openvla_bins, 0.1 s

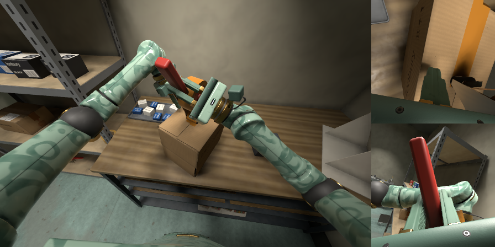R -27 -103 324, -87 -49 -1, 49 -87 9, 22. L -31 -80 539, 39 69 61, 76 13 -64, 0. Base. Head 3 45. Camera 577, 0 -71 -71

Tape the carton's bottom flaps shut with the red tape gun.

128 128 128 128 128 128 0 128 128 128 128 128 128 0 115 136 128 128 128
